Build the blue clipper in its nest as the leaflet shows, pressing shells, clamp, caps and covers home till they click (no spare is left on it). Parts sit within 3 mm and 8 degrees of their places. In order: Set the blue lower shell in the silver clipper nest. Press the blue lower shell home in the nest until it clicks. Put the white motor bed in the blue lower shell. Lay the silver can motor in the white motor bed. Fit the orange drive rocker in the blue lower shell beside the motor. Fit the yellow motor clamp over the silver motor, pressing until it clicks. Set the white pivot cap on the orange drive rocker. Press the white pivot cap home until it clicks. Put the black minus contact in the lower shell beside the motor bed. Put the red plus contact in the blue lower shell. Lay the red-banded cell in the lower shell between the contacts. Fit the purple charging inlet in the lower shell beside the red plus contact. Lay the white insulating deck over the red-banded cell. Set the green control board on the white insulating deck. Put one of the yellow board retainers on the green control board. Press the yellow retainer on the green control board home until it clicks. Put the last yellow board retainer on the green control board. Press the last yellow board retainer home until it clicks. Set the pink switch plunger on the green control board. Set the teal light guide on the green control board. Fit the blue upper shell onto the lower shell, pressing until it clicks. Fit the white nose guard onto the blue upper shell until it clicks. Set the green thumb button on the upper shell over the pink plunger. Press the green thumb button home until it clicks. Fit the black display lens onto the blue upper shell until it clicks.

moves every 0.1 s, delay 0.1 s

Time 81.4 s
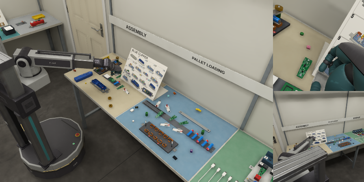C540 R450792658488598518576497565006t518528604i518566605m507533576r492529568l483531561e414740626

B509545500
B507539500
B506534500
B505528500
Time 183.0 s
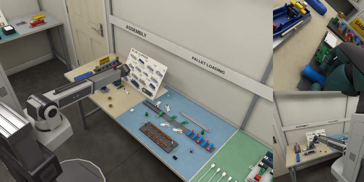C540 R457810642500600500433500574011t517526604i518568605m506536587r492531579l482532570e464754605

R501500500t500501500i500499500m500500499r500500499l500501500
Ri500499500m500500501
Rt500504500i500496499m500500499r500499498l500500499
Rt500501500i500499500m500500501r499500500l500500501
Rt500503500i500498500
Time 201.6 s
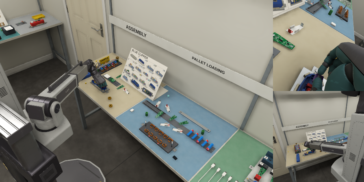C540 R432802622514598513566500425000t518536604i519559604m506535582r492530573l482531566e398748610

hold
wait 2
R502500499
R502500498
hold
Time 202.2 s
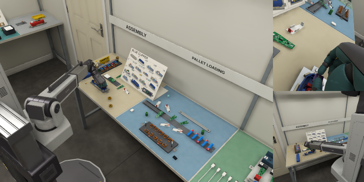C540 R432801621514598513566500425000t518536604i519559604m506535582r492530573l482531566e398747610

hold
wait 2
R502502500501499499500
R502504500502499499500
R502504500
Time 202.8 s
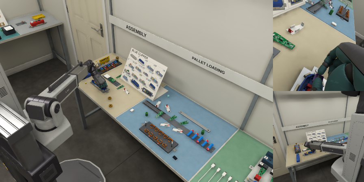C540 R432802621515598514567501426000t518536604i519559604m506535582r492530573l482531566e398748609

R501504500
R501504500
R501505500
R501506500
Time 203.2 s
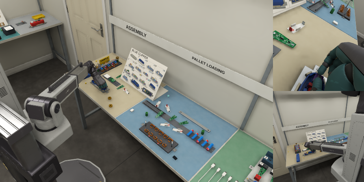C540 R432804622515598514567501426000t518536604i519559604m506535582r492530573l482531566e398750609

R501506499
hold
R501499500
hold
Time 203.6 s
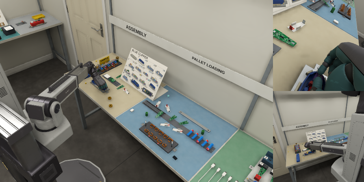C540 R432805622515598515567501426000t518537603i519559604m506535582r492530573l482531566e398750609

hold
hold
hold
hold
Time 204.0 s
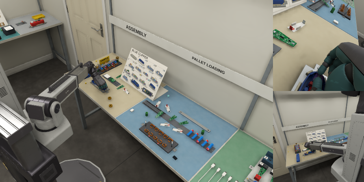C540 R432805622515598514567501426000t518536604i519559604m506535582r492530573l482531566e398750609

hold
R501497500500500499500
R501494500499501498500
R500494500499501498500
R501497500
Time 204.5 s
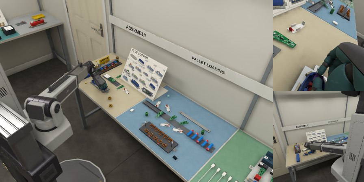C540 R432803622517598514566499425000t518536604i519559604m506535582r492530573l482531566e397749610

R502500499
hold
R502502500
R501504500
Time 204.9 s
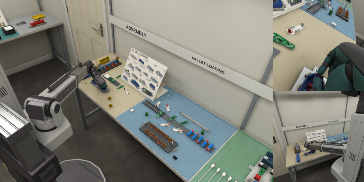C540 R432803621517598513566499425000t518536604i519559604m506535582r492530573l482531566e397750610

R501505500
R501506500
R501505499
R501500500
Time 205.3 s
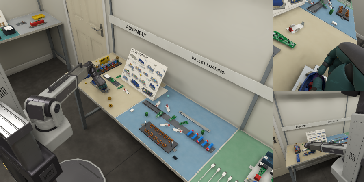C540 R432805622517598513566499425000t518537603i519559604m506535582r492530573l482531566e397751610

hold
hold
hold
hold
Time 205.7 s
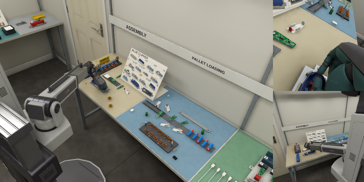C540 R432805622517598513566499425000t518536603i519559604m506535582r492530573l482531566e397751610

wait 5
R501500499
R501498499
R501496500500499499500
R501494500
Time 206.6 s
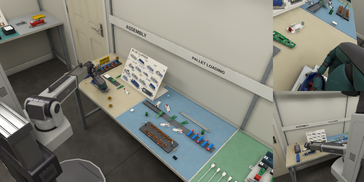C540 R432804622518597514567498425000t518536604i519559604m506535582r492530573l482531566e397750610

hold
R501499499
hold
R501501499
R501503499
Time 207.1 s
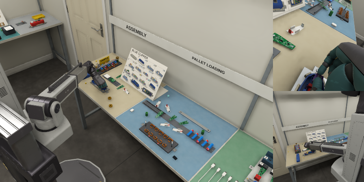C540 R432803621518597514567498426000t518536604i519559604m506535582r492530573l482531566e397750609

R502505500
R502505500
R501505500
R501505500
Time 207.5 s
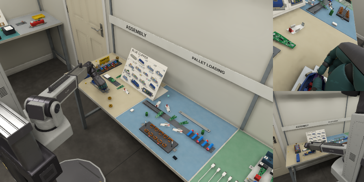C540 R432805621518597514567498426000t518536604i519558603m506535582r492530573l482531566e397751609

R501499500
hold
hold
hold
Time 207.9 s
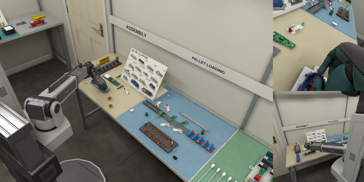C540 R432804621518597514567498426000t518536604i519559604m506535582r492530573l482531566e397751609

hold
hold
R501499500501500500500
R501497500
R501495500501501501500
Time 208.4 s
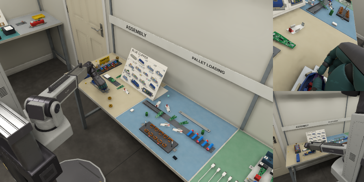C540 R432804621518597514567498426000t518536604i519559604m506535582r492530573l482531566e397750609

R501496501501501501500
R501498502
hold
R501501500
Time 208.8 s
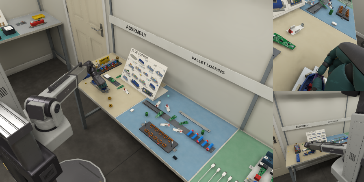C540 R432803622518597515566500425000t518536604i519559604m506535582r492530573l482531566e397749609

R501503500
R501505500
R501506500
R501506500
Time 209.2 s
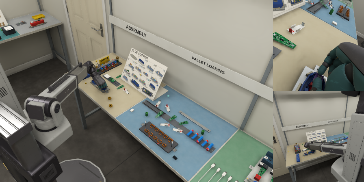C540 R432804622518597515566500425000t518536604i519559604m506535582r492530573l482531566e397751609

R501505500
R501500500
hold
hold
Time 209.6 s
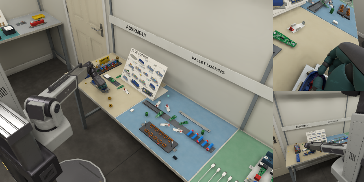C540 R432805622518597515566500425000t518537603i519557603m506535582r492530573l482531566e397751609

Ri500499500
Rt500501501
hold
Rt500501500i500499500
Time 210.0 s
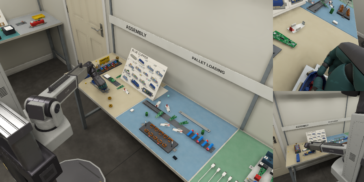C540 R432805622518597515566500425000t518537603i519556603m506535582r492530573l482531566e397751610

Rt500501500
hold
Rt500501500i500499499
hold
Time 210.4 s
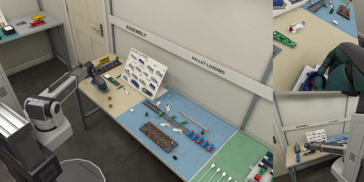C540 R432805622518597515566500425000t518539603i519555603m506535582r492530573l482531566e397751610

Rt500501500
Ri500499500
hold
hold
hold
